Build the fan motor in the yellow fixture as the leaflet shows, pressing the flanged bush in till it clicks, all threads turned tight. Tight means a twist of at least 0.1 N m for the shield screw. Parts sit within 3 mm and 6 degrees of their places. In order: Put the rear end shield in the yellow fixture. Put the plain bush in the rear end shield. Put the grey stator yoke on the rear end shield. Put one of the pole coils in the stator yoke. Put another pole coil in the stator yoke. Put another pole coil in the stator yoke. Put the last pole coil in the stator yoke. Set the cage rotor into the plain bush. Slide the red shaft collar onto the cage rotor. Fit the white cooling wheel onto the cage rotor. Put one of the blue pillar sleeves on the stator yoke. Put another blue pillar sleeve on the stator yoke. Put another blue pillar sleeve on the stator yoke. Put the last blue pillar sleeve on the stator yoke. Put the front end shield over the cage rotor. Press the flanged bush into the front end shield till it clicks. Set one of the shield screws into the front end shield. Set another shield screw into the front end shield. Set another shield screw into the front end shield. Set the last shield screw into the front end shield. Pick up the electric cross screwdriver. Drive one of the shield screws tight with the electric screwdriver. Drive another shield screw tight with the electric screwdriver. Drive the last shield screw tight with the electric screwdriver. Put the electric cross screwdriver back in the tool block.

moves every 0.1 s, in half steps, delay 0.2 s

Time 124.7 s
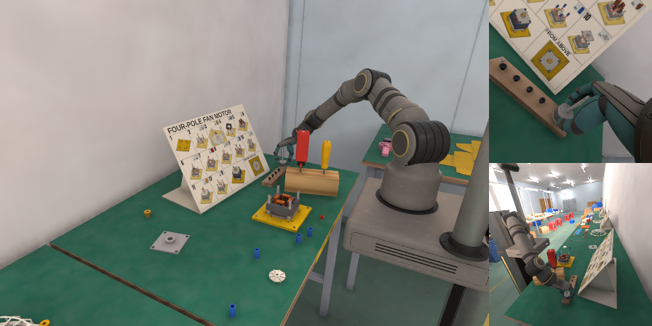C523 R540632565496600492412500547026t513521604i520559605m505559605e594542499

R469390463500490500500t502510498m500496499
R452400444500488500500t502511498i499494499m500495499
R433422422500488500500t502513497i499493499
R422448408500486500500
R415472398500486500500t501514497i499492498m500493498
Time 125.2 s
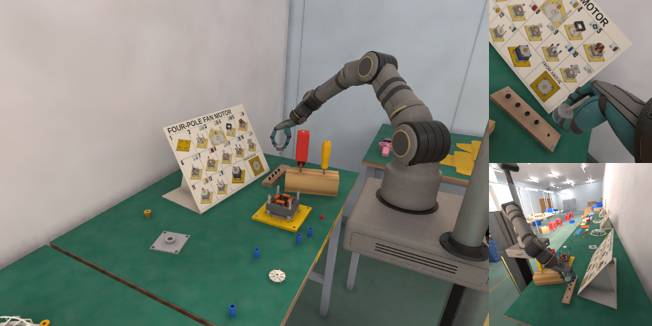C523 R532611556496600492409500542025t513522604i520560605m505559605e592528490

R415486393500486500500
R426494384499486499500
R442498377497484500500
R466498370499484501500
R488500367499484501500
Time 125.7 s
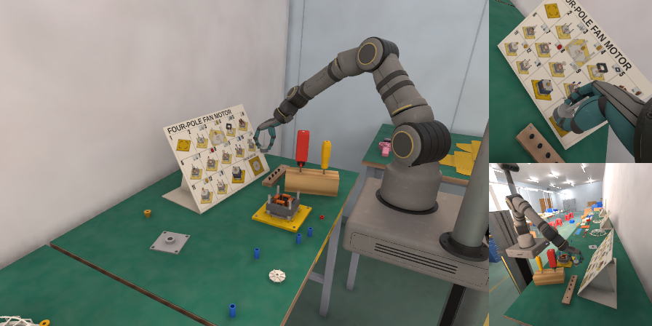C523 R516607532497600492405500532025t513521605i520559605m506558605e587520481

R514498367500484500500
R534500370499484499500
R551500375499484499500
R560504380499486499500e542460440
R565514384500486500500e539466443
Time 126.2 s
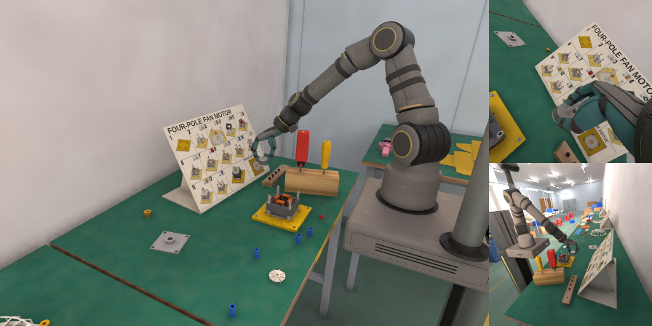C523 R518607504498600492402500520025t513521605i520559605m506558605e594510470

R563528391500488500500
R551546412499490499500
R535558439497492500500
R518558467e530536575
R510548484e504528555
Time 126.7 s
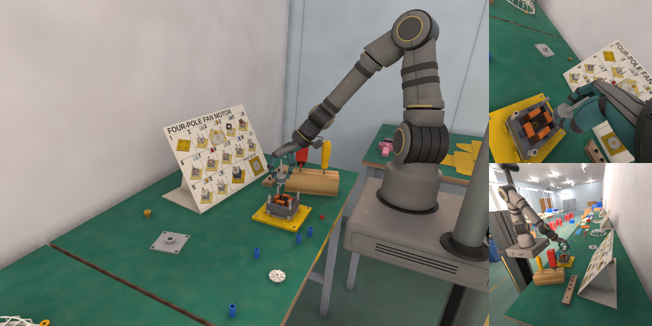C523 R530614482499600492401500512025t513521605i520559605m506558605e602507466

R504530496
hold
R499504501501500499500
hold
hold
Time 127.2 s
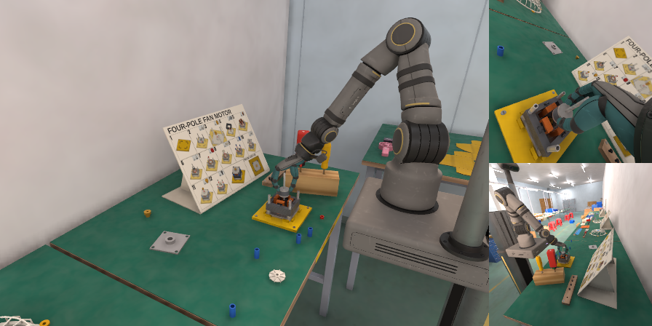C523 R531621480499600491401500511025t513521605i520559605m506558605e602511473

hold
hold
Rt500514496i500493499
R499500501501500496500
R497504500504500487500e506510514
R497508497508500480500e527532547
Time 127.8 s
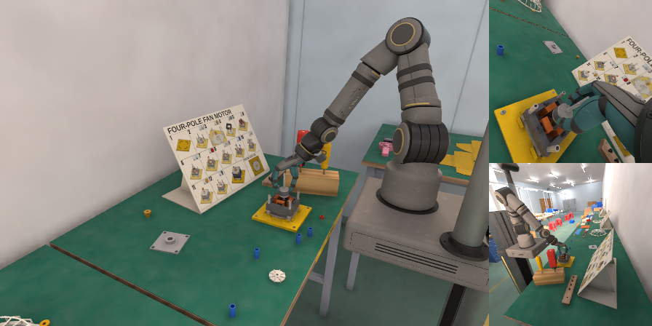C523 R531621480500600492401501511025t513521604i520559605m506558605e602511473

R494508500513500476500e533546564
R494506503511500480500e523538551
R496504501
R497506500
R497504497
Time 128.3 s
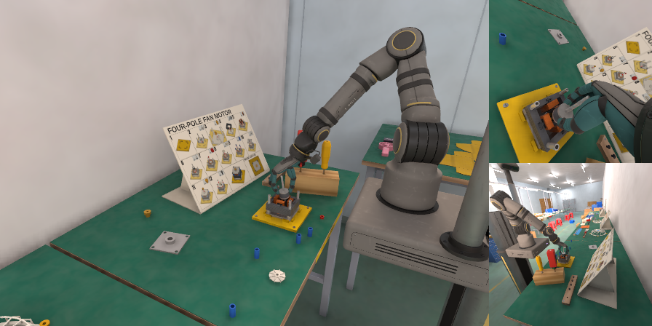C523 R531623480514599498402514512025t512522604i521559605m506558605e606517482

R496502499
R494500500
R496500501499500504500
R501502501496500513500
R507504501494500520500
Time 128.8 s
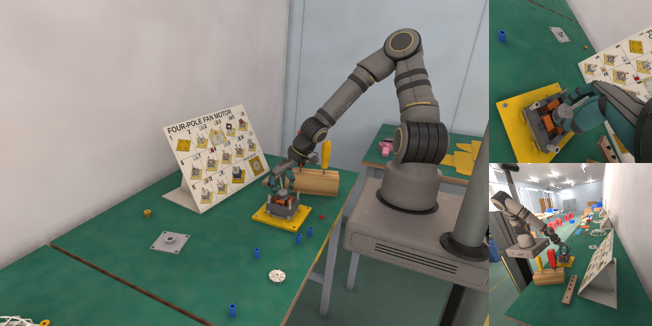C523 R530624480513599498402514511025t512522604i521559605m506558605e605518482

R510504501492500523500t502514496
R508502503494500520500
R506502503496500513500
R503504503
hold
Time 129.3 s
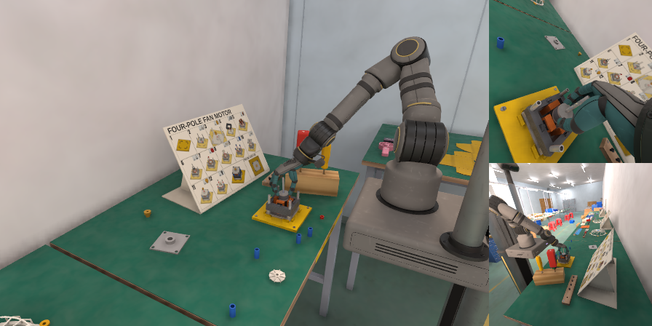C523 R531624480500600494401500511025t513522604i521559606m506558605e615524488

hold
hold
R500502500500500503500
R500506500500500506500
R501508501
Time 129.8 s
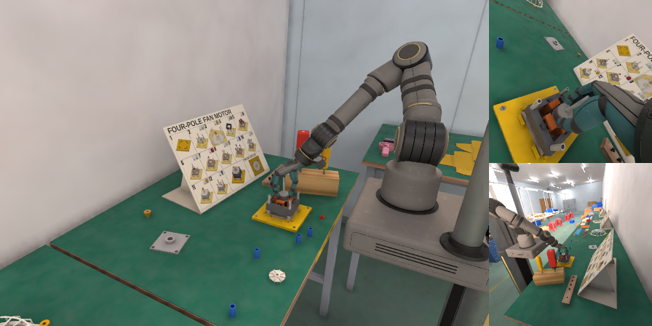C523 R531625480499600494401499511025t513522604i521559606m506558605e616526490

R501506501
R500504500
Rt502511497i499494498m499495498
Rt501504499i500498499m500498499
Rt500499500i500501500m500501500
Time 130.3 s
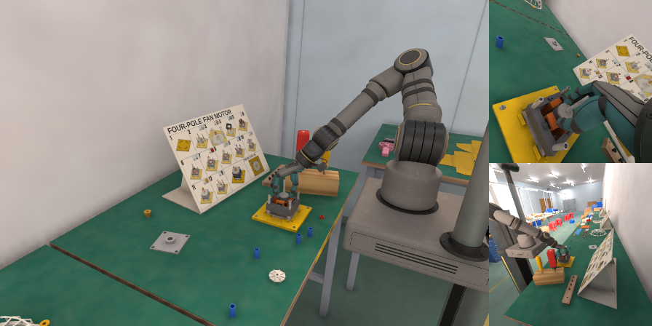C523 R531626480497600494401497511025t513521604i521559605m506558605e619530492

Ri500501500m501502500
Rt500498500i500502500m500502500
Rt500498500i500503500m500503500
Rt500497500
Rm500501500
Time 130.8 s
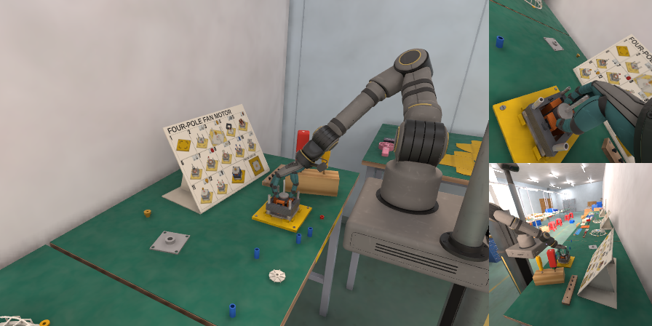C523 R531626480497600494401497511030t513519604i521562605m506561605e619530492

Ri499500500
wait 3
Rt500503500i500497500m500498500
Rt500505500i500495500m500496500
Ri500495500m500496500
Rt499500500i500499500m500501500
Rt500505499i500498500m500499500
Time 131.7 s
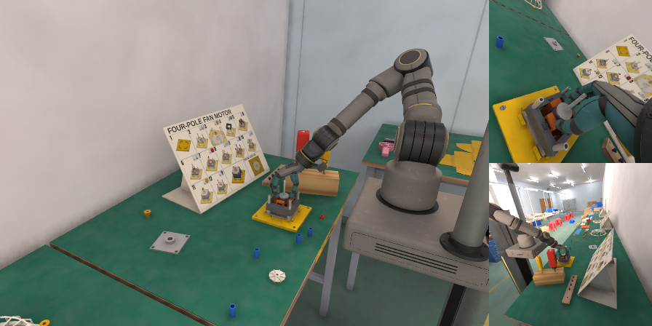C523 R531626480497600494401497511028t513519605i520560605m506559605e619530492

Rt501511498i499495499m499497499
Rt501515496i499493498m499494498
Rt501513497i499492498
Rt501514496i499490497m500494498
R500498500
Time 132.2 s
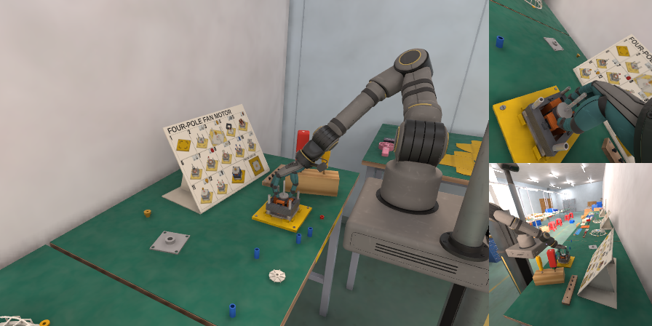C523 R531626480497600494401497511024t513522604i520560605m505557604e619530492

R500496500t501509498i499492499m500497500
R500496500499500501500
R499498501496500501500
Ri499492498
R499502501
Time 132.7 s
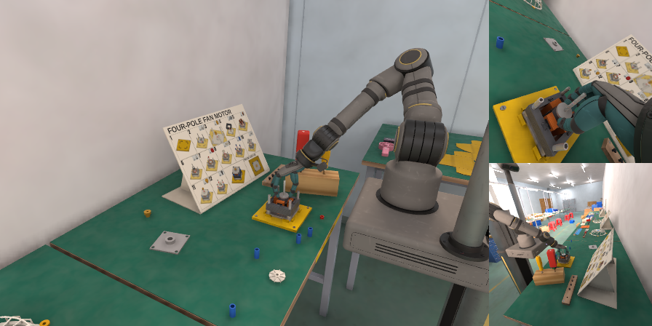C523 R531626480496600493401497511024t512522604i520559606m505557605e619530492

hold
Rt502509498i499493498m500498499
hold
R499502499
hold
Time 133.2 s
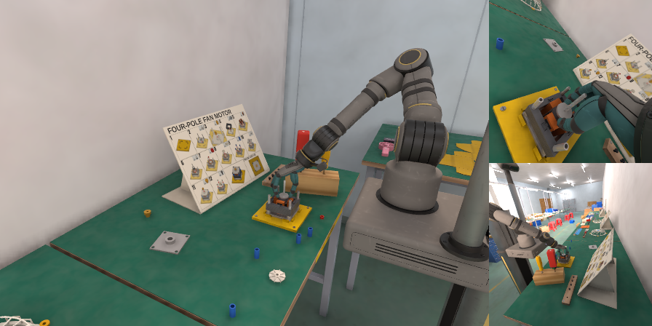C523 R531626480496600492401497511024t513521604i520559605m505557605e619530492

Rt502510498
Rt502511497m500497499
R500502500t502513497i499492498
Rt502514496i499491498m500496499
R501502501t502515496
hold
R499502501t502514496i499490498
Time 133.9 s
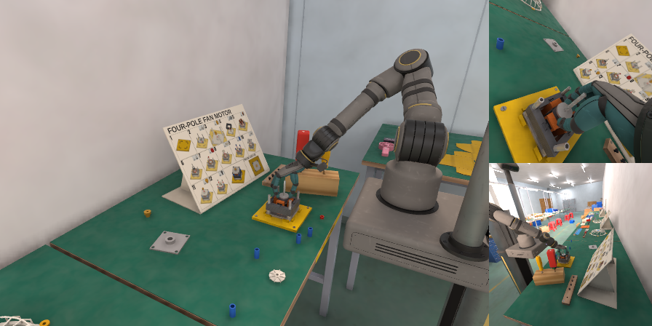C523 R531627480496600492401497511023t513522604i520559605m505556604e619530492

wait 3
Rt502511497i499492498m500497499
Rt501504500i499497500m500499500
R500500500t500499500i500501500m500501500
Rt500499500i500502500m500502500
R500500500t500498500i500502500m500502500
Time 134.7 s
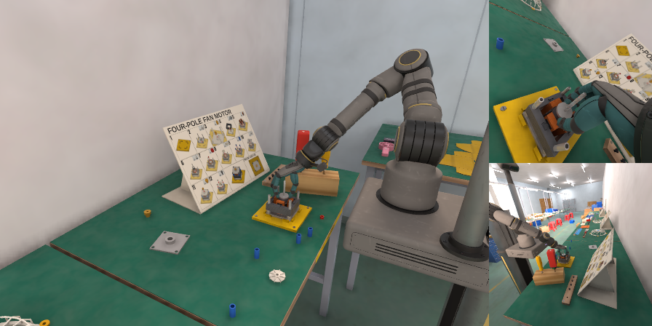C523 R531627480496600492401497511024t513521604i520560606m505557605e619530492

Rt500498500i500502500m500503500
Rt500497500i500502500
Ri500501500
hold
Rt500498500
hold
R497498500503500500500t500499500
Rt500503500i500496500m500498501
R497498500503500500500t500505500i500494499m501496500
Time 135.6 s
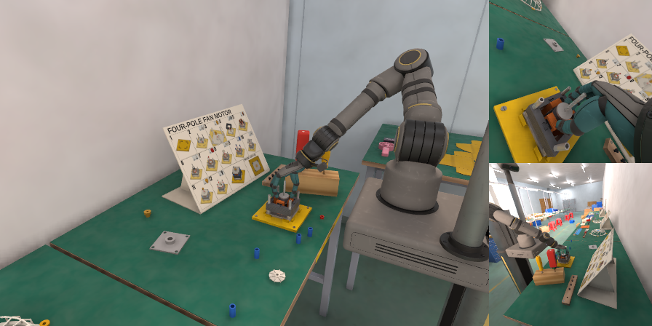C523 R531627480496600492401497511032t512517604i520563606m505560605e619530492

Ri500494499m500496500
Rt500501500i499498500m500499500
Rt501507498i499496499m500499499
Rt501512497i499494499m500496499
Rt501514496i499492498m500495498
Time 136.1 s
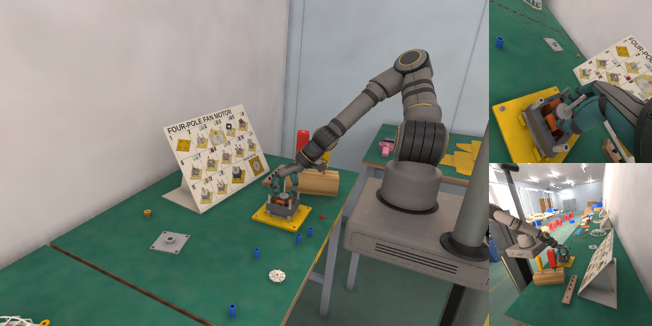C523 R531626480496600494401497511027t512519605i520559605m505557605e619531492

Rt501514497i499491498m500494498
Rt501511498i499492499m500496499
R500498500t501509498i499493498m500497499
R500496500
R500496500499500499500i499494498
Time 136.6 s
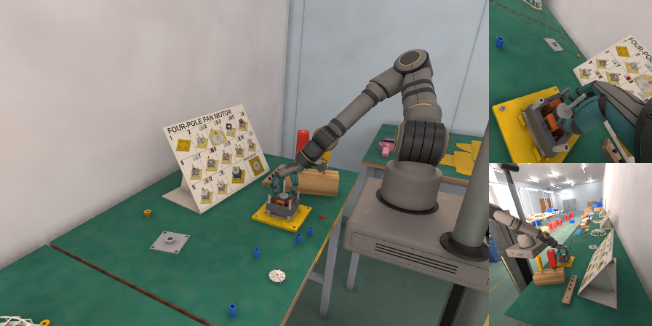C523 R531626480496600494401497511024t512521604i520559606m505556605e619531492

R499498501497500500500i499494499
R499500501497500500500
R500502500
R500502500
R499502501
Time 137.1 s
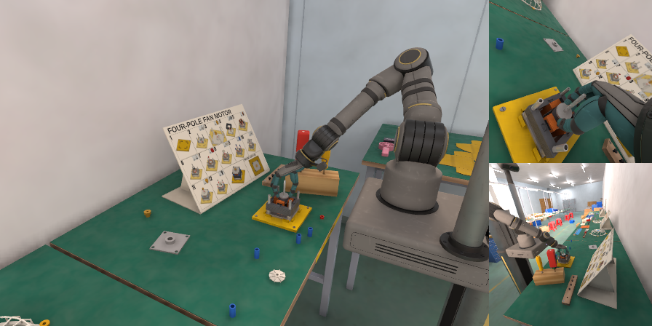C523 R531626480496600493401497511024t512521604i520559605m505556604e618530492

hold
R497502500
R499502499
hold
R501502499t502511497i499493498
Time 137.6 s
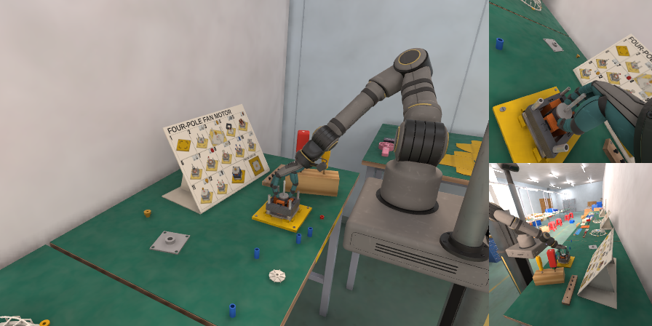C523 R531626480496600492401497511024t512521604i520559605m505556604e618530492

Rt502513497i499492498m500496499
Rt502514497m500495499
R500502500
R499502501
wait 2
R499504501
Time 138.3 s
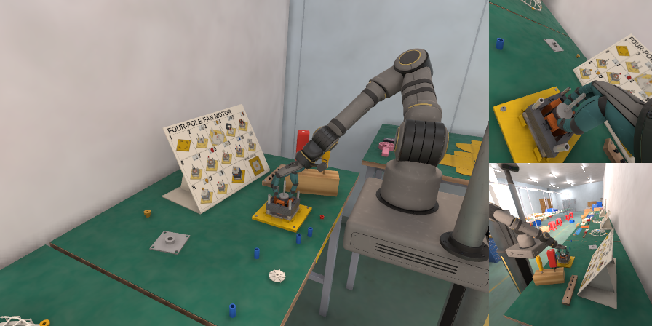C523 R531627480496600493401497511024t512521604i520558605m505556605e618530492

hold
R500502500t502510498i499494499m500496499
Rt501504500i500498500m500499500
Rt500499500i500501500m500501500
R500500500t500499500i500501500m500502500
Rt500498500i500502500m500502500
Rt500498500i500502500m500503500
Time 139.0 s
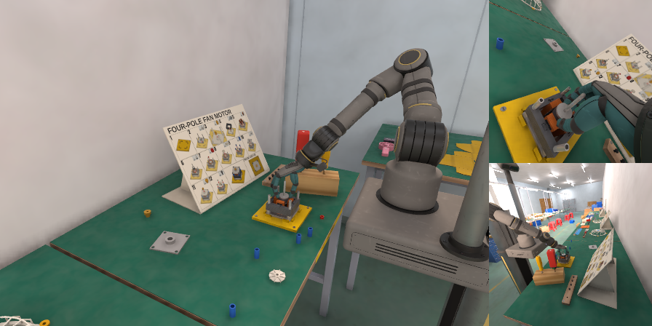C523 R531627480496600493401497511027t512519604i520560606m505558605e618530492

Rt500497500i500503500
Ri500501500
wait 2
R497498500501500499500
R497498500503500500500t501503500i500496500m500498500
Rt501506500i500494500m500496500
hold
Rt500504499i499498499m500499500
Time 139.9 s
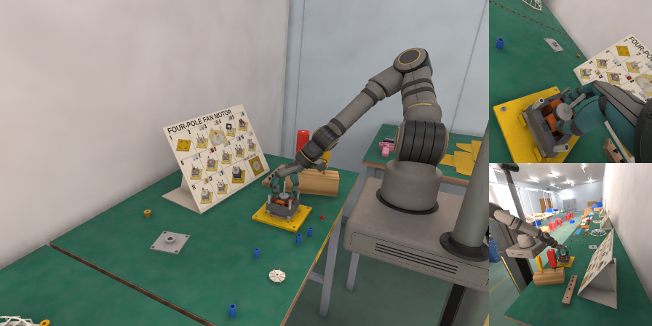C523 R531626480496600493401497511030t512518604i520560606m505559605e618530492

Rt501509498i499496498m500498499
Rt501515496i499493498m500495498
hold
Ri499491498m500494498
hold
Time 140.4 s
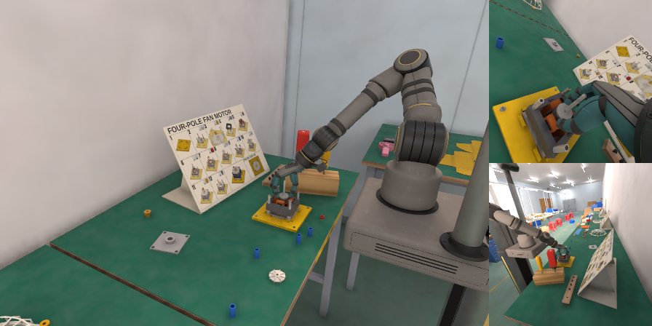C523 R531626480496600494401497511024t512521604i520559605m505557605e619531492

R500498500
R500496500
R500496500499500499500e496492496
R500498500497500497500e491488494
Re493492496
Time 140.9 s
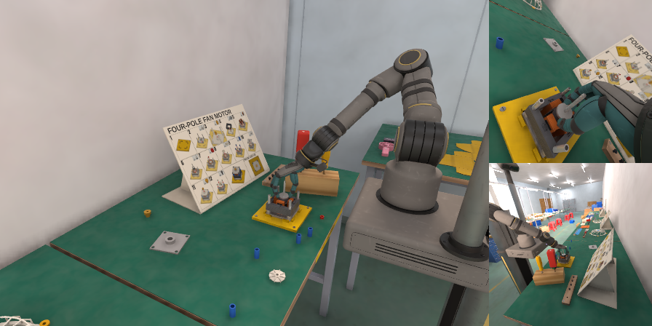C523 R531626480496600494401497511024t512521604i521558605m506556604e618530492

R499502501
hold
R499502501
hold
R499500499
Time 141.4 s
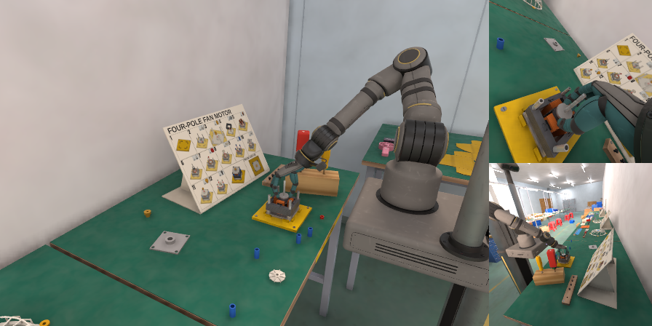C523 R531626480497600493401498511024t512521604i521558605m506556604e617529492

hold
R500500497
Rt503514496
R501500499
R501500501
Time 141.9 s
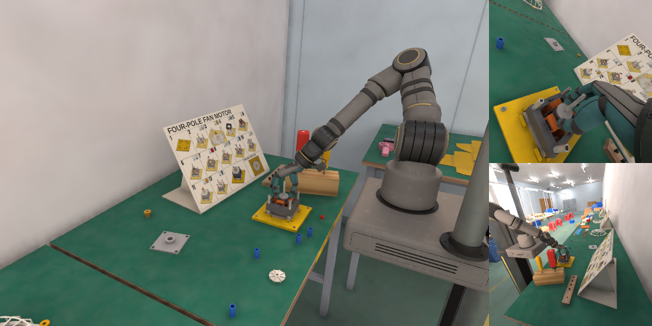C523 R531627480497600493401498511024t512521604i521558605m506556604e618530492

hold
hold
R499500501
hold
R499502501
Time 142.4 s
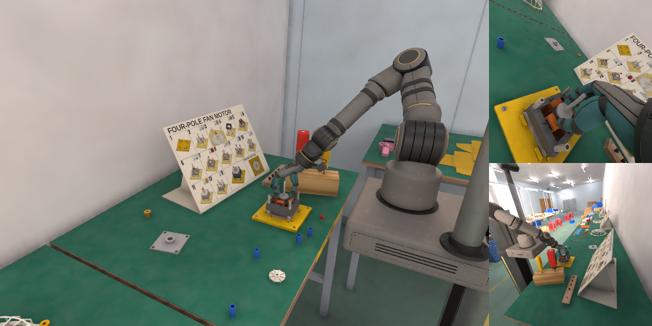C523 R531627480497600493401498511024t513521604i521558605m506556604e618530492

hold
R500500500t502510498i499494499m499496499
Rt501504500i500498500m500499500
Rt500499500i500501500m500501500
R500498500t500499500i500501500
Rt500498500i500502500m500502500
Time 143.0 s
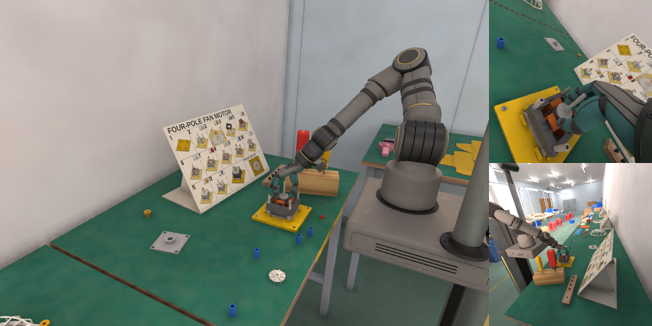C523 R531627480497600493401498511025t513520604i521559606m505557605e618530492

Rt500498500i500502500m500502500
Rt500498500m500503500
Rt500498500m500503500
hold
Ri499500499
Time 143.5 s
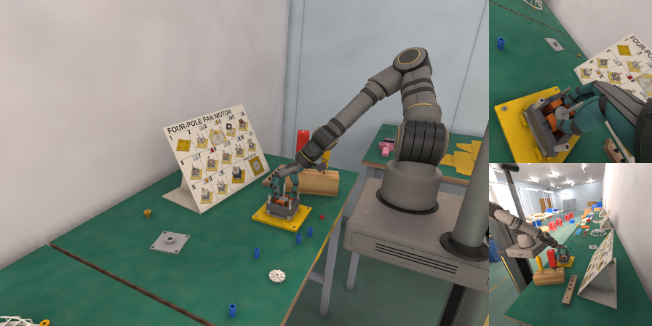C523 R531627480497600493401498511031t512518604i521562606m505561605e618529492

R497496500t500503501i499496500m500498501
R497484500t500502500i499498500m500499500
R497466500t501507499i499496500m500497500
R500446500t500501500i500499500m500499500
R501434501t500506499i500497499m500497499
R500430500t500499500i500499500m500498500
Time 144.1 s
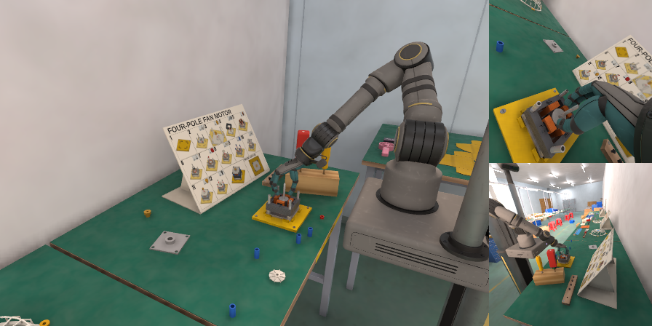C523 R531622480497600493401498511024t513522604i520558605m505559605e615522486

R499434501t500503500i500498500
R497446500t500498501i500500501
R499460501
R499476501t500498500i500501500
hold
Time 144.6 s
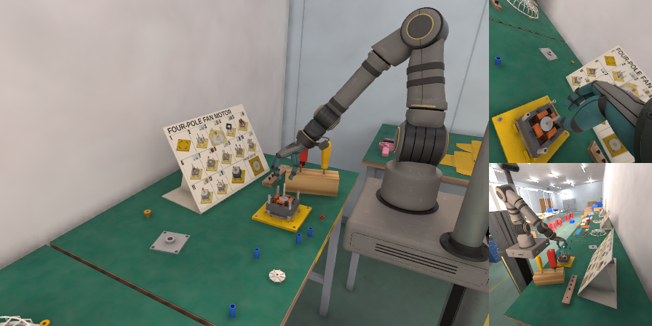C523 R531609480497600493401498511023t513522605i520557606m505557605e604504457

hold
hold
R501500501
hold
hold
B499500500
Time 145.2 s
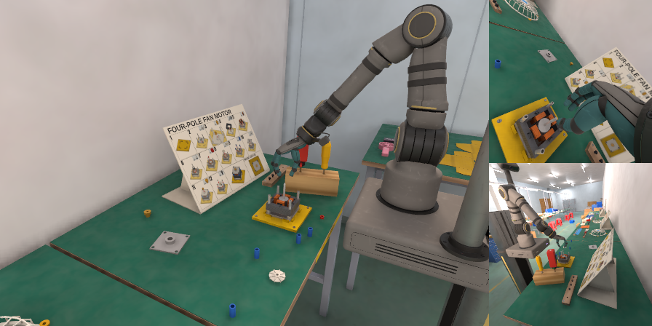C523 R531607480497600492401498511024t513521604i520558605m505557605e603503455

B491505500
B479513499
B467521498
B463523498
B468520499
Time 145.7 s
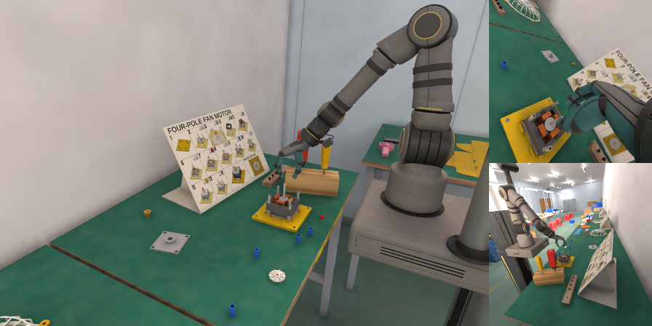C523 R535607473497600492401498511024t513521604i520558605m505557605e607503447

B481512500
hold
hold
hold
hold
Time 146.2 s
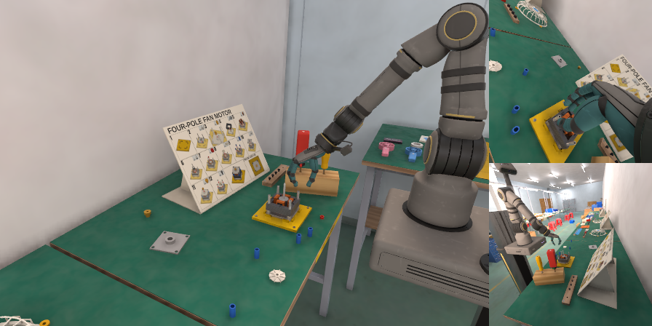C523 R541607463497600493401498512024t513521604i520558605m505557605e613503438

hold
hold
R501502504
R513514510500498500500
R527528521501496499500
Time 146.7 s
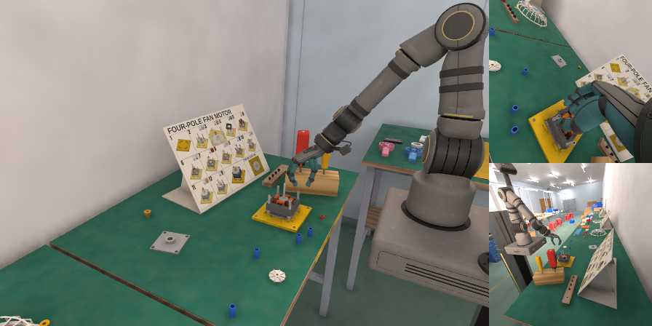C523 R541607463497600493401498512024t513521604i520558605m505557605e612503438

R547546535504492499500
R561562546506490497500
R571572553507486499500
R575576555508486497500
R570572549508486497500
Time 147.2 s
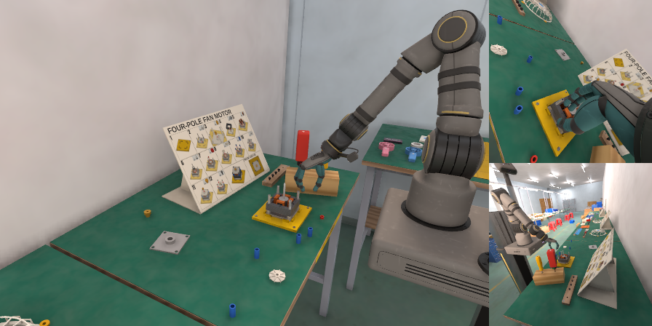C523 R551617471498600495400499506024t513521604i520558605m505557605e621509453

R560562542506490497500
R545548534504492499500
R533534527
R520520514
hold
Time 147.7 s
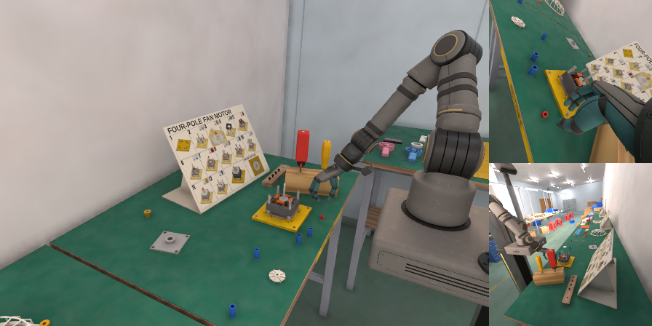C523 R564630480499600499400499498024t513521604i520558605m505557605e629519465

R501502501501500499500
hold
hold
R491510489
R487524479
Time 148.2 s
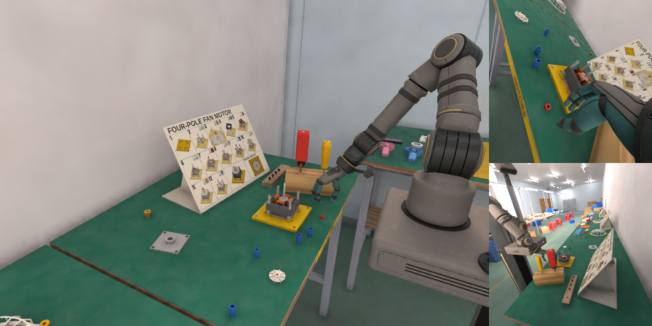C523 R565631480500600500400500498024t513521604i520558605m505557605e630520465

R484540470499498499500
R486548472
R489546480
R493538490
R497524497
